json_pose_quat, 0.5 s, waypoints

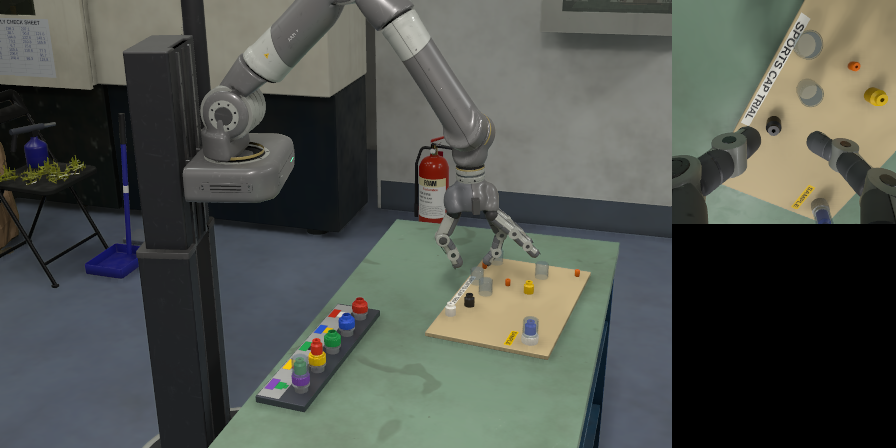R 589 -120 933, 5 0 -100, 98 17 5, 42, tips 0 -34 176, 30 124 157, 0 32 178, -30 124 157. Base. Camera 561 -1900 1718, -14 92 -37, 99 13 -3
{"arm": {"position": [0.589, -0.120, 0.933], "rotation": [0.017, 0.644, 0.764, 0.018], "gripper": 0.042, "thumb": [0.000, -0.034, 0.176], "index": [0.030, 0.124, 0.157], "middle": [0.000, 0.032, 0.178], "ring": [-0.030, 0.124, 0.157]}, "base": [0.000, 0.000, 0.000]}

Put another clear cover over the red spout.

{"arm": {"position": [0.621, -0.086, 0.910], "rotation": [0.018, 0.652, 0.758, 0.019], "middle": [0.000, 0.031, 0.178]}}
